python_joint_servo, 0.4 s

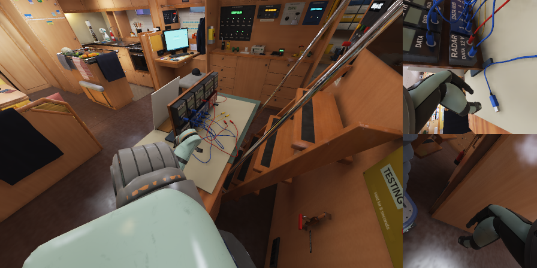R joints -27 31 -24 73 5 2 19, 132 -339 589, 0 0 -100, 99 17 0, 13, tips 13 22 105, 13 57 105, 6 37 62. L joints -15 10 37 128 17 -127 62, 127 564 926, -50 17 -85, -27 -96 -4, 13, tips 13 -22 105, 13 -57 106, 5 -36 62. Torso joints 332. Base. Head 62 42. Camera 51 74 1468, 32 66 -68, 88 -47 -4
right.servo_j([-0.470, 0.539, -0.426, 1.283, 0.082, 0.029, 0.325])
right.gripper.move(0.013)
right.move_thumb(0.013, 0.022, 0.105)
right.move_index(0.013, 0.057, 0.105)
right.move_middle(0.006, 0.037, 0.062)
left.servo_j([-0.256, 0.178, 0.645, 2.226, 0.293, -2.215, 1.089])
left.gripper.move(0.013)
left.move_thumb(0.013, -0.022, 0.105)
left.move_index(0.013, -0.057, 0.106)
left.move_middle(0.005, -0.036, 0.062)
torso.move(0.332)
base.move(0.000, 0.000, 0.000)
head.move(1.084, 0.731)

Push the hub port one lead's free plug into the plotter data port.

right.servo_j([-0.469, 0.538, -0.427, 1.279, 0.082, 0.031, 0.325])
right.move_thumb(0.013, 0.021, 0.105)
right.move_index(0.013, 0.057, 0.106)
left.servo_j([-0.080, 0.061, 0.901, 2.161, 0.247, -2.288, 1.319])
left.move_thumb(0.013, -0.021, 0.105)
left.move_index(0.012, -0.057, 0.106)
left.move_middle(0.005, -0.037, 0.062)
